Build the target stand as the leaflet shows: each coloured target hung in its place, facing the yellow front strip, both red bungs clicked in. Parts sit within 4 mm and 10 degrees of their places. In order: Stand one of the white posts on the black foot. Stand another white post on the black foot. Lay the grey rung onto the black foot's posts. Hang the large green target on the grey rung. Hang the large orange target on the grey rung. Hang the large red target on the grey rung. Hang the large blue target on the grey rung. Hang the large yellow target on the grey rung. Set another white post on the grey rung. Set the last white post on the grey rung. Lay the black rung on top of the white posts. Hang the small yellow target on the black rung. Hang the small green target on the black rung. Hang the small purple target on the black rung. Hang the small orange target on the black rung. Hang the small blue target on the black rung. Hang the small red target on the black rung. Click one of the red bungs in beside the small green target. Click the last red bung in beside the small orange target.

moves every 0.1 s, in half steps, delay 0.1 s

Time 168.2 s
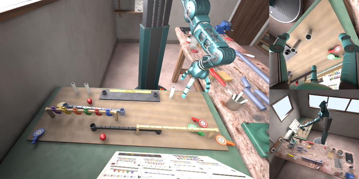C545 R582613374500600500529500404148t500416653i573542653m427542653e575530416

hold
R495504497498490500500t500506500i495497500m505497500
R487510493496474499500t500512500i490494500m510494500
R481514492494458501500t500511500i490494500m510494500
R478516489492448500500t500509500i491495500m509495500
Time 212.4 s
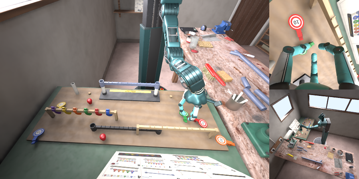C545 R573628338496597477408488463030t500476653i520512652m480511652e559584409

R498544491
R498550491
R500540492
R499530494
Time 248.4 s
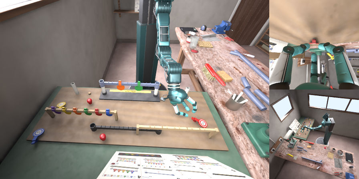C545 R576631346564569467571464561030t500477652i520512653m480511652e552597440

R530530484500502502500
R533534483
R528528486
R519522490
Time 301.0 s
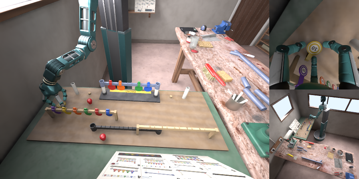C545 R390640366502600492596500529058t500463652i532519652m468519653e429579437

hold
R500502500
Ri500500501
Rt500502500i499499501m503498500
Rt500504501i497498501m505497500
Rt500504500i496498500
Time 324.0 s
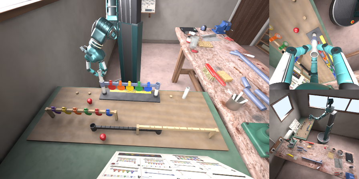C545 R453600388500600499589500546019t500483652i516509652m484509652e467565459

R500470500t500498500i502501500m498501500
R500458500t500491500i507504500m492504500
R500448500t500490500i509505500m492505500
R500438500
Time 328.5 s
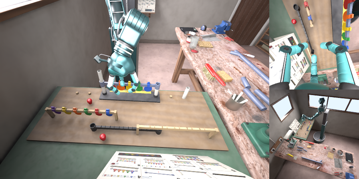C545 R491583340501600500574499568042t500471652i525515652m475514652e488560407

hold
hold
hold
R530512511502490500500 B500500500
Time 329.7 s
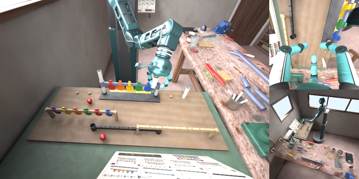C545 R531596357498600502539499592042t500471652i525515652m475514652e503564420

R610536550500464498500
R610536550500464498500
R608536549500464498500
R605536551498464498500
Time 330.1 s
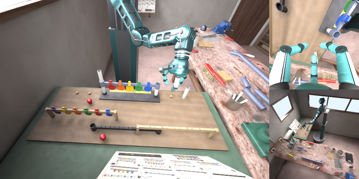C545 R555604368497600503513498599042t500471652i525515652m475514652e511564427

R601532550497466497500
R590528545499470496500
R576524536499474496500
R556518525499480496500
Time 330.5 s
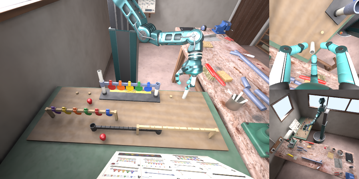C545 R576611379498600501489499599042t500471652i525515652m475514652e520561432

R539512517498486498500
R522506511498492498500
R513504507
R507502504500498498500
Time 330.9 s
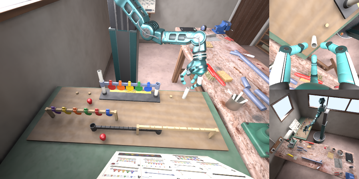C545 R584614382499600500480500598042t500471652i525515652m475514652e524558434

R506500501
R502500500
hold
hold
R496524499
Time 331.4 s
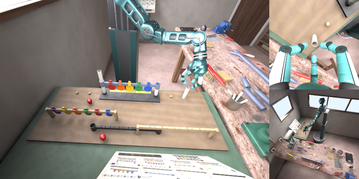C545 R585614383500600500479500598042t500471652i525515652m475514652e525558434

R497546497
R497550497
R498540498
R500530500
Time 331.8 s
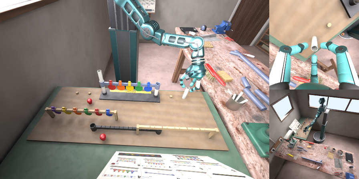C545 R584621382500600501479499598042t500471652i525515652m475514652e525558434

R500520500
R500510500
R500504500
hold
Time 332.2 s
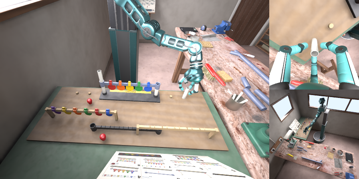C545 R584626382500600500479500598042t500471652i525515652m475514652e525557433

hold
Rt500502500i498499500m501499500
Rt500507500i493496500m506496500
Rt500511500i490494500m509495500
Rt500511500i490494500m510494500
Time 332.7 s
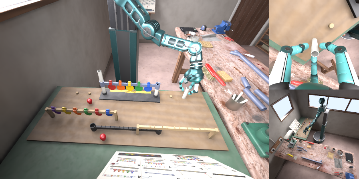C545 R584626382500600500479500598034t500475652i522513652m478513652e525557433

Rt500501500i498499499m502499499
Rt500506498i491495496m509495496
Rt500502499i497498499m503498499
Rt500509497i490494496m510494496
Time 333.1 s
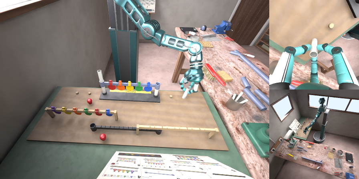C545 R584626382500600500479500598018t500482652i515508651m485509651e525557433

Rt500513494i483490491m516491491
Rt500515493i481489489m519489489
R500496500
R500484500
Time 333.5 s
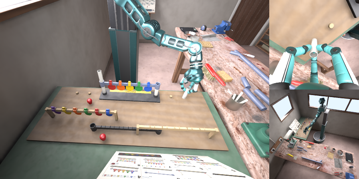C545 R584626382500600500479500598016t500483652i514508651m486508651e525557433

R500468502
R496450501
R492438500
R473422500498500500500
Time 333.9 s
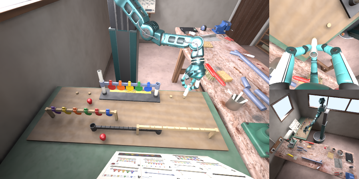C545 R584618382500600500479500598016t500483652i514508651m486508651e524559434

R451410501
R425412503
R405424505500500502500
R388444505
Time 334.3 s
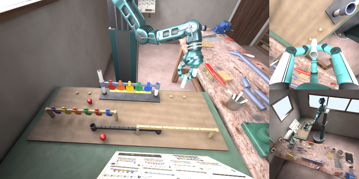C545 R572600383501600499479502598016t500483652i514508651m486508651e517565435

R382460504
R392476504
R409488504503500503500
R432496503
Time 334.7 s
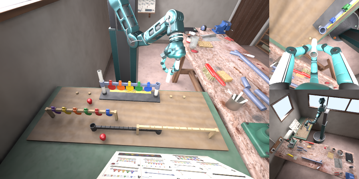C545 R548592384501600498479502598016t500483652i514508651m486508651e505573437

R452500501
R469502501
R481502502502500500500
R490502500502500500500
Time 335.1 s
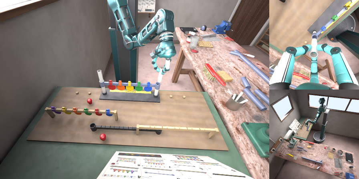C545 R539592384500600500479501598016t500483652i514508651m486508651e499576438

R494500499
R498500500
hold
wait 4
R497510495498500498500
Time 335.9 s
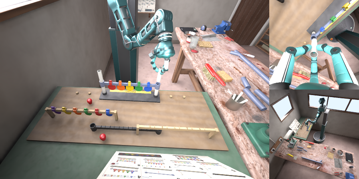C545 R538592384500600500479500598016t500483652i514508651m486508651e498576438

R496520491
R495522495498500498500
R498518498
R500516500
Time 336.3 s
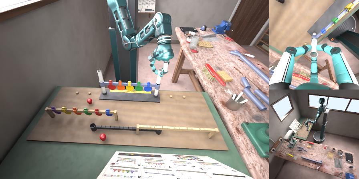C545 R537595383501600499479501598016t500483652i514508651m486508651e496577439

R500520502
R500524502
R502524502
hold
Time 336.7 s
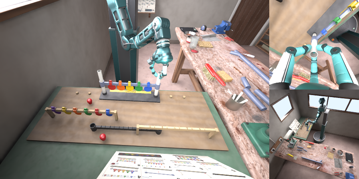C545 R537600383502600499479501598016t500483652i514508651m486508651e494579441

R500506502
hold
hold
Rt500507497i490494495m509495495
R500504500t500499500i499500500m501500500
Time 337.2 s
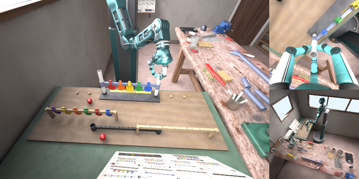C545 R537601383502600499479502598016t500483652i514508651m486508651e494579442

R500502500i501500500m499500500
R500500500t500499500i501501500m499501500
R500488500t500498500i502501500m498501500
R500472500t500497500i502501500m498501500
R500456498t500491500i508505500m492504500
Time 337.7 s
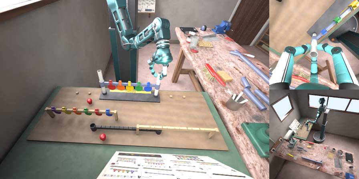C545 R537599383502600499479501598022t500481652i516509652m484509652e494579441

R497446495500502500500t500491500i509505500m492505500
R486432482498510502500m493504501
R474424463496516501500i504502501
R457436437494524499500m498501501
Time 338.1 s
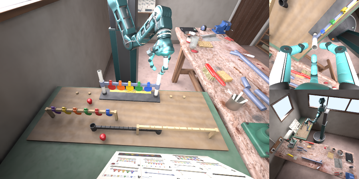C545 R535586381502600497484503599040t500471652i524514652m476514652e499575436

R441460417492530498500
R432494404492526500500
R428524401491520502500
R431548406494512501500
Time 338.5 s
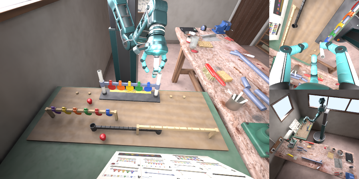C545 R522580362501600492503508600042t500471652i525515653m475514653e498570425

R436566413494508501500
R440582421494504501500
R445592426494500501500
R450598431494498501500
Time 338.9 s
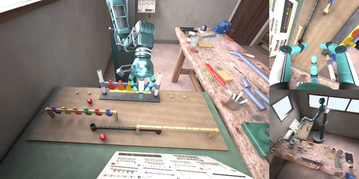C545 R509595343500599489508511599042t500471652i525515653m475514653e489571421

R453600438493496503500
R459594447493496503500
R469582458494496501500
R478562470494496499500
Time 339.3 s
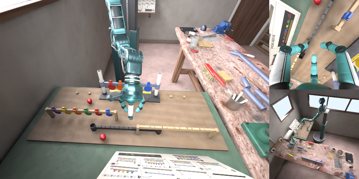C545 R499615330499599486506514599042t500471652i525515653m475514653e484571419

R484544480494496499500
R491528488
R495518493
R497510495
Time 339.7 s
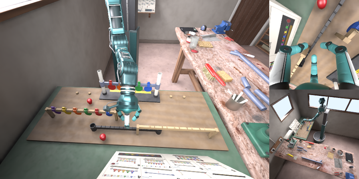C545 R495624326500599484504516599042t500471652i525515653m475514653e481570417

hold
R500502500
hold
hold
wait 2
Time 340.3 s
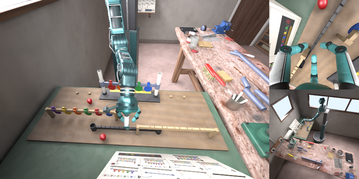C545 R495625326500599483504517598042t500471652i525515653m475514653e481570417

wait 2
R498526500
R496552499500502500500
R497556497
R497548493
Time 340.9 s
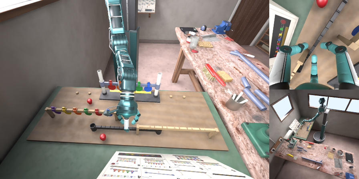C545 R495632326499599484504516599042t500471652i525515653m475514653e481569417

R499536494498500500500
R499526496
R500512498
hold
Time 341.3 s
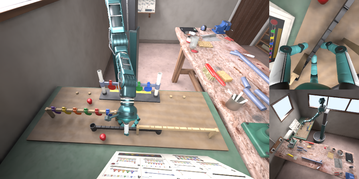C545 R495639325500599483505517598042t500471652i525515653m475515653e482567414

hold
Rt500507503i494497500m506497500
Rt500510501i491495499m509495499
Rt500512500i491495499m508495500
Rt500516496i491495497m509495498
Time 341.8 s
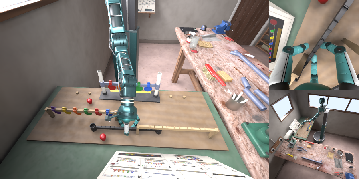C545 R495639325500599483505517598034t500477654i522513653m477513653e482567414

Rt500516496i500500499
Rt500516495i504502501m502499498
Rt500517494i506504502m499501498
Rt500518492i506504501m496502498
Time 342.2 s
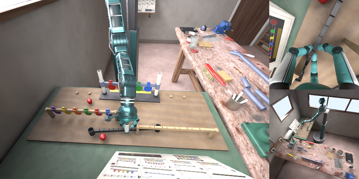C545 R495639325499599483504517598020t500488653i517510651m480511653e482567414

Ri507504501m496502498
Ri508504501m496502499
Rm498501500
hold
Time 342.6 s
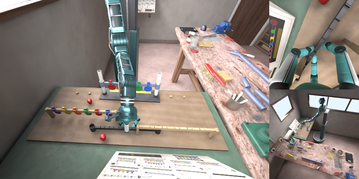C545 R495639324499598483504517598027t500492652i525514653m476514651e482567414

hold
R504498501
R508494502
R515494506
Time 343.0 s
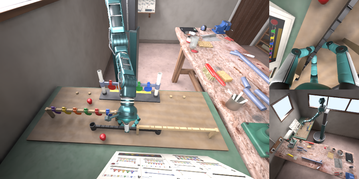C545 R495639324500599483504517598029t500493652i528516653m475515651e482567414

R519494506
R513490505
R505482503
R502476500
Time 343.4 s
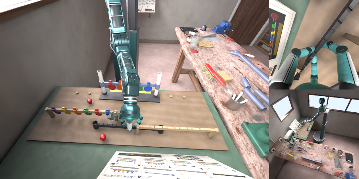C545 R498638326499598483505517598029t500494652i528516653m474515652e483568415

R500478500
hold
R500496502
R500498500
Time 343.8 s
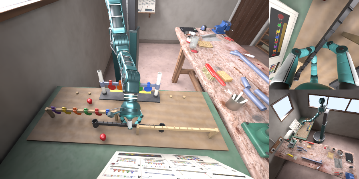C545 R498634326500598483505517598029t500494652i528516653m474515652e483568416

hold
hold
R500490500e500492500
R500474500e500476500
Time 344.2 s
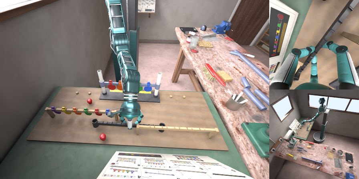C545 R498634326500598483505517598029t500494652i528516653m474515652e483568416

R500460502e500464502
R500450502e500460502
R500446500e500458502
R498450498e500458500
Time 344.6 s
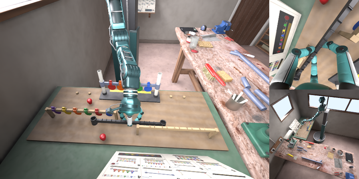C545 R498626326500599483504517598030t500494651i528516653m474515652e483562416

R498460498e500458498
R498460500e500460500
R500460502e500460500
R500462502e500458500
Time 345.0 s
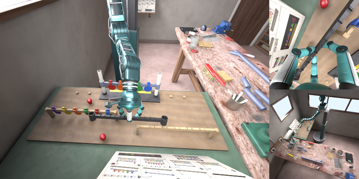C545 R498616326500598483504517598030t500494651i529517654m474515652e483553416

R500476502e501458496
hold
hold
hold
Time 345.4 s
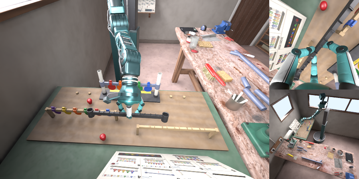C545 R498611326500598483505517598030t500494651i529517654m474515652e483545416

hold
hold
R503476530502500502500
R505454561502502502500
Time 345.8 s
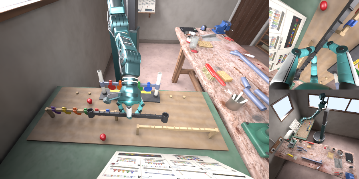C545 R498611326500599483505517598030t500494651i529517654m474515652e483546416

R505440587504502501500
R503434601506500501500
R504434608508500502500
R504438610508500500500
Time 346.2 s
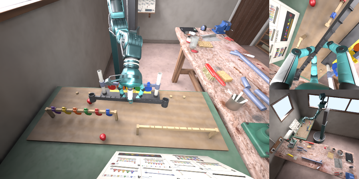C545 R499599342498599485505516599030t500494651i529517654m474515652e481555431

R501448613510498500500
R498458615513496499500
R499472604513496499500
R498484590510498500500
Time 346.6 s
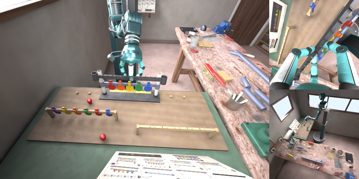C545 R499587367499600490504510599030t500494651i529517654m474515652e478560445

R498494569508498500500
R499500547506498499500
R500502529
R500502516
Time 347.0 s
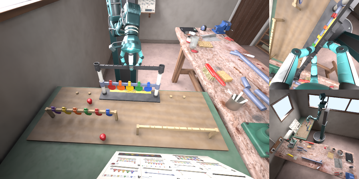C545 R499585382500600495502505600030t500494651i529517654m474515652e476562454

R500500510502498500500
hold
hold
R500500502
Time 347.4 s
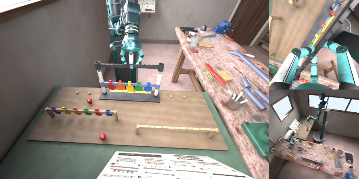C545 R499586385500600496501504600030t500494651i529517654m474515652e475562456

hold
hold
R500502500502500500500
R500506498504500499500
R498508498504500499500
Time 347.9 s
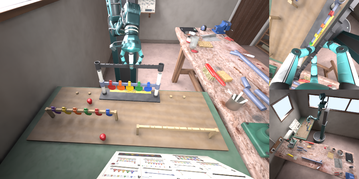C545 R499586385500600497501503600030t500494651i529517654m474515652e475562456

R498508498504500501500
R500506498
hold
R502502500
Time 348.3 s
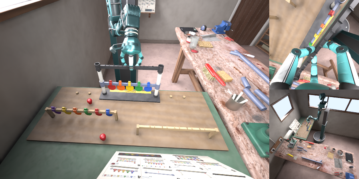C545 R499588385500600500501500600030t500494651i529517654m474515652e475562455

hold
hold
hold
R498500500504500499500
R500502500506500499500
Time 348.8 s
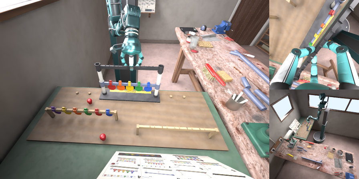C545 R499588385500600499501501600030t500494651i529517654m474515652e475562455

R500502498506500499500
R500504498509500498500
R500504498
R500504500506502499500
